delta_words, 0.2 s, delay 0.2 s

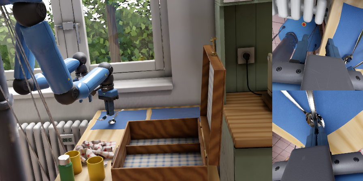R -187 593 1652, 0 100 0, 77 0 -64, 7. L -327 557 1796, 0 100 0, 99 0 -11, 42. Base. Camera 659, -3 28 96, 100 10 0

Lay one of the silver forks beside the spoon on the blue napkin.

R right 4 down 2 away 30 ccw 16 close 6 L right 0
